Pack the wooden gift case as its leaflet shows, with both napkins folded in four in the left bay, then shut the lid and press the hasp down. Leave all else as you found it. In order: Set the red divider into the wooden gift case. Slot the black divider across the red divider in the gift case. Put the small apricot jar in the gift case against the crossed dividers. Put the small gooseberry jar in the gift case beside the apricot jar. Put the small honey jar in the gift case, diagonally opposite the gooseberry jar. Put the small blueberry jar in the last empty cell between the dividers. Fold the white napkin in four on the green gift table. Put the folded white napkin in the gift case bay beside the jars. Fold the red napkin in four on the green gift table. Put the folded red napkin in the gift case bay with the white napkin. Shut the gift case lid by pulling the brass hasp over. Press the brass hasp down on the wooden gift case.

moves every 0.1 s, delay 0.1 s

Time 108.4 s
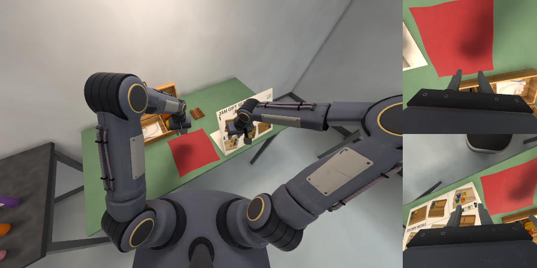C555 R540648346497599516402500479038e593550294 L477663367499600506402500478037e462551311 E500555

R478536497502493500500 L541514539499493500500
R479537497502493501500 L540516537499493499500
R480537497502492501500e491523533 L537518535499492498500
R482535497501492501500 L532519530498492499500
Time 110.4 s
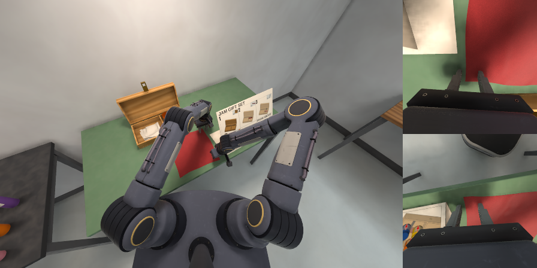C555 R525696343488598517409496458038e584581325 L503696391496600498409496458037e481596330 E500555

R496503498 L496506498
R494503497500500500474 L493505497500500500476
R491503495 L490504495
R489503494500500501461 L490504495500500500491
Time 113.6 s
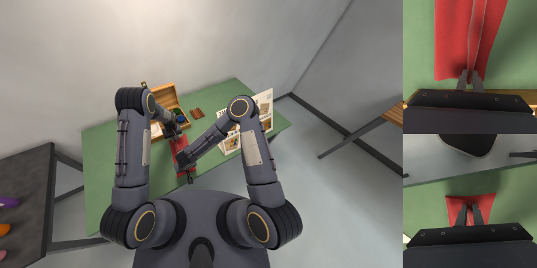C555 R477694321491598519409500458013e537585332 L455694369500600500409500458013e452570326 E500555

R498500498 L498500498
R496500497 L495499497
R490500494 L489499495
R484500491500500499503 L484500492500500500503
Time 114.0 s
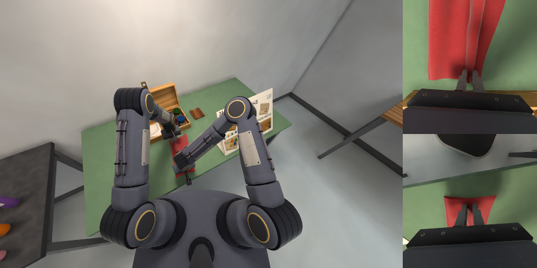C555 R475694320491598519409499458013e534585332 L452694368500600500409500458013e450570326 E500555

R482498490500500499503 L482498491
R483494492500499500526 L484496491500501500526
R492480495500494501500 L491493491501506500500
R500464499500487500500e518478497 L499490491502512500500
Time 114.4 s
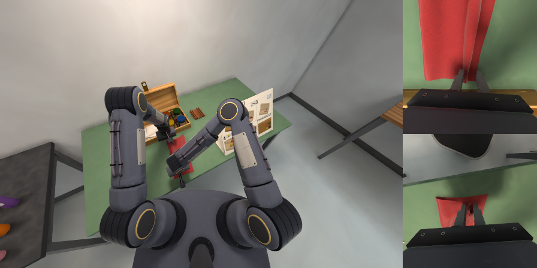C555 R469691317491598518411500455016e530584330 L446693365500600500408500461039e445567324 E500555

R508453503500481500500e533472496 L505486486503519501500
R512451505500475500500e541472495 L509484479503524501500
R516459506500471500500e545479496 L512484471503528501500
R520472507500470500500e544489498 L513485466504530500500
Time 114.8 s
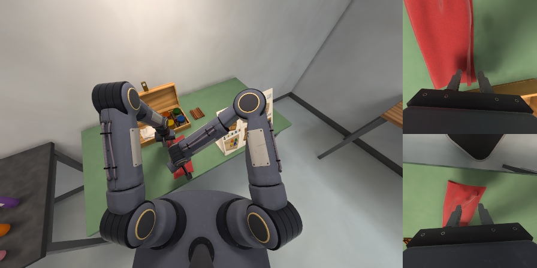C555 R473672319485598515430500429039e545573328 L449688357500600505400500492039e444559318 E500555

R523488508500469500500e542500501 L514487461504530500500
R524499508500469500500e539508503 L516488459504530500500
R525508508500469500500e537514504 L519490456504530499500
R526513506500469500500e534518504 L521491455504530498500
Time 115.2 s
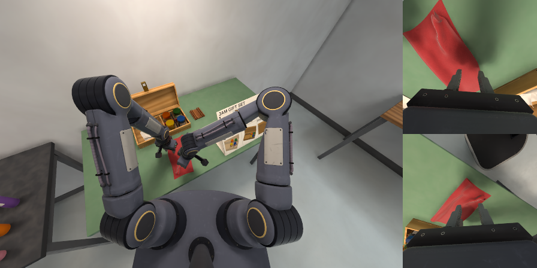C555 R482670323480598507467500405039e561575329 L456683341504599510407500536039e444551310 E500555

R524517504500469500500e529520504 L523492455503530498500
R522517503500470500500e526520503 L524492456503530498500
R519515500501470500500e521519502 L525493458502530497500
R515510498501471500500 L525493462502528497500
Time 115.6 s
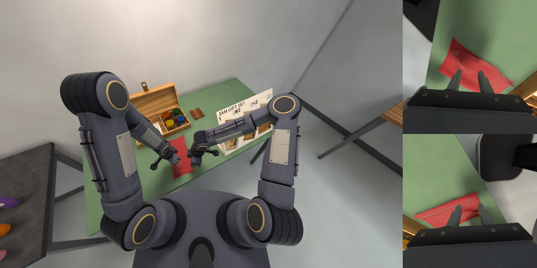C555 R491677324479598498510500401039e572583331 L465680323512599512430500572039e447545304 E500555

R510504495500475500500 L523493471502524497500
R506499495500480500500 L520494478501520498500
R503496495500486500500 L514496486501514498500
R501496496500491500500 L509497491501509499500
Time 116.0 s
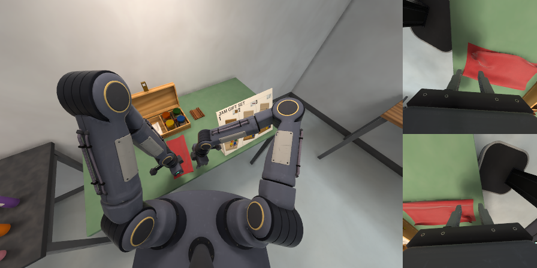C555 R494678322480598492539500408039e575586331 L474677314518598510454500589039e451543302 E500555

R500497497 L504498495
hold
L500500499
hold
L500500499
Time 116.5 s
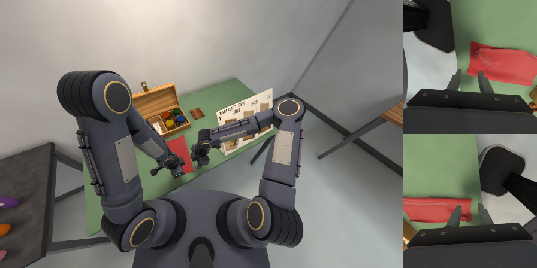C555 R494677322481598491542500409039e576585331 L475677313518598509457499590039e451543301 E500555

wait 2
R494509498501500500500 L495510499502501498500
R487519496502500500503e484513509 L490520498504501496503
R483526495503501501500 L487526498505501495500
R482527495503501501504 L486526498506501494504
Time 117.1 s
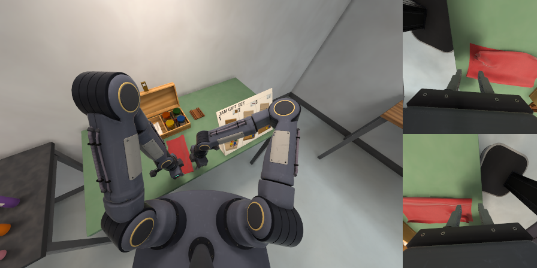C555 R491682321480598492542501409039e570589333 L472682313522597512458498591039e457549309 E500555

R483525495503501501500 L487524497505502495500
R486522496502501501500 L490521498504501496500
R492518497 L494517499
R497513499501500501500 L497513499502500499500
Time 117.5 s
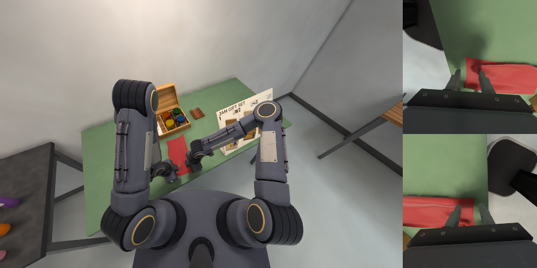C555 R484692319479598496541505409043e561595336 L468692312529594518459495591043e459563321 E500555

R500508499 L499508499
R500505500500500500486 L500505499500500500486
R499503502e500507501 L499504503
R497503505500500500471 L498504506500500500472
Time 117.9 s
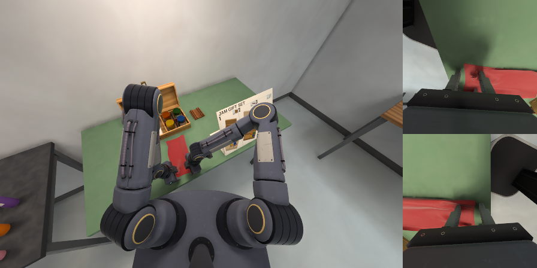C555 R484695320479598496541505409043e561597337 L467695312529594518459495591042e459566323 E500555

R495503510 L495503512
R495503512501500501490 L495503510501500501490
R497502509501500500493 L496503508500500501493
R497502508501500500493 L497503508500500501495
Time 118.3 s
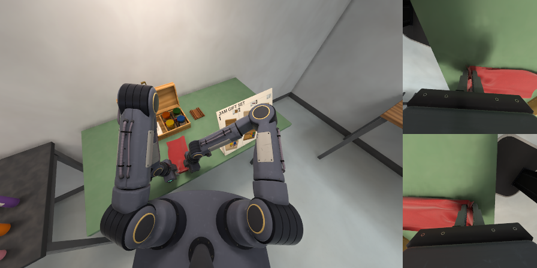C555 R482695323478598496541506409007e561598337 L466695315529594519459494591006e456564323 E500555

hold
R499500502 L499501503
R499490506 L498491506
R497481510 L497481510
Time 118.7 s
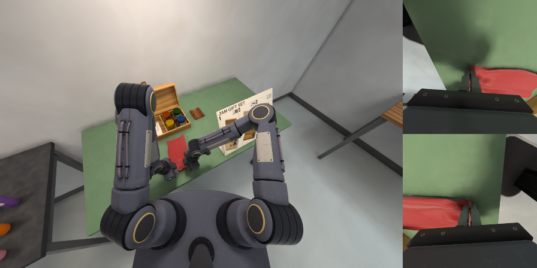C555 R482695325478598497541506409004e561597337 L465695317529594519460494591003e454562321 E500555

R497482507500500500495 L497482508
R499491502
hold
hold
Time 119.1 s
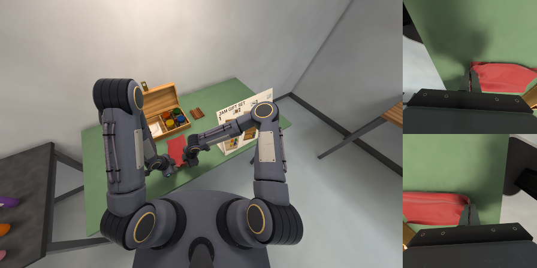C555 R481690327479598497541506409002e562594336 L464689320529594519459494591003e449557317 E500555

hold
hold
L501500498
R501501499
hold
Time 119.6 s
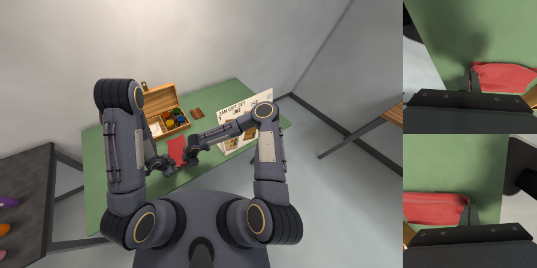C555 R481690327479598496541506409002e561594336 L464690320529594519459494591003e450557317 E500555

hold
hold
R497485509 L498485508500500499500e480485486
R494472519e505492498 L496473517
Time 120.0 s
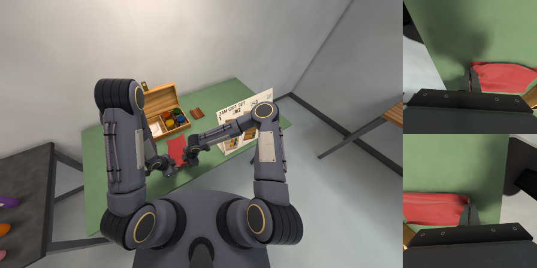C555 R481688329478598496541506409002e562594336 L464688321529594518460495591003e447555314 E500555

R494473519 L494474519
R496484514 L496485513499500500500e446494478
R496489512 L497490511e435507481
R496490511499500500500 L496490512e431515481
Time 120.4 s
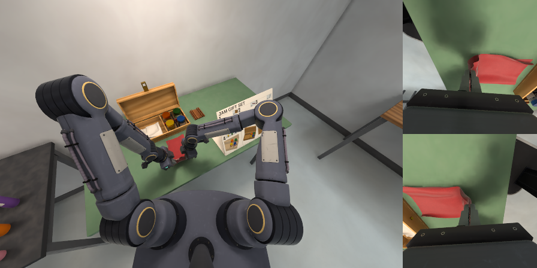C555 R479680336479598496541506409002e563592335 L462680327529594517460496591002e425550304 E500555

R496489511 L496488513e440518481
R497489512 L497488512e458515484
R494488522500500499500 L495487521e468515488
R491487534 L492486532e470519492
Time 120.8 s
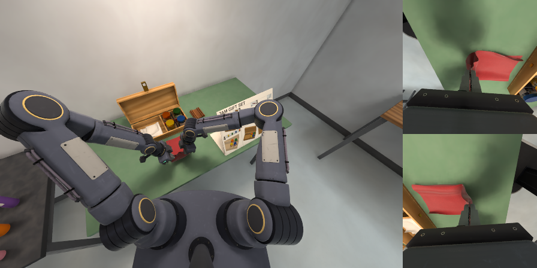C555 R477675342479598495541504409002e562592335 L460675334529594518459495591002e406556297 E500555

R487493542499500499500 L489493540499500499500
R487502543499500500500 L489502541498500499500
R488514540499500500500 L490513539
R490522539499501500500 L491521537499500499500
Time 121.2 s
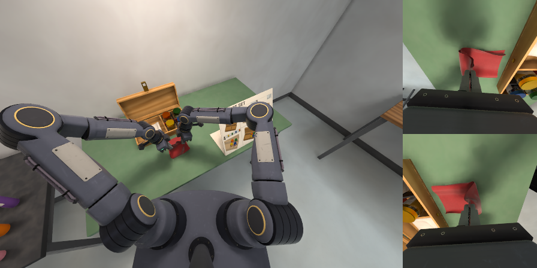C555 R471676360480598493541502409002e554598337 L455676351530594516460498591002e398567300 E500555

R491527532 L492528530
R493530527500500499511e475531502 L493530525499499500510
R494530521 L494529520
R496527516500500500500 L496526516500500500500
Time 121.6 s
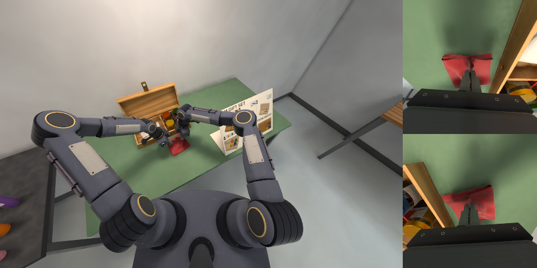C555 R468689372481598491541500409002e544610338 L452688362531594514459500591002e396581308 E500555

R497517510 L498517509
L499506504500500500504
R500499501 L500498502
R501498501
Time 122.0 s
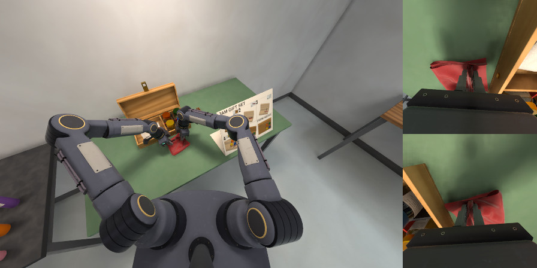C555 R467693375481598491541500409013e540614337 L451693365531594514459500591014e396586310 E500555

R499497505 L499497504
R497495508 L497496507
R496491508 L496491509
R497486507500501500532 L497486508501499500534
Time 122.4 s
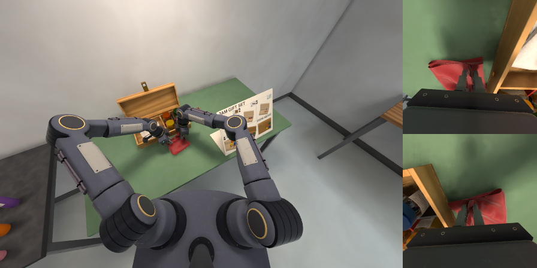C555 R465691378481598491541500409013e537614337 L449691368531594514459500591014e396586310 E500555

R502484502500505500500 L499485504500491501500
R507485498500512500500 L501487501499481502500
R514487494501517499500 L502489498498473503500e522472503
R518486491501519499500 L502490497498469503500
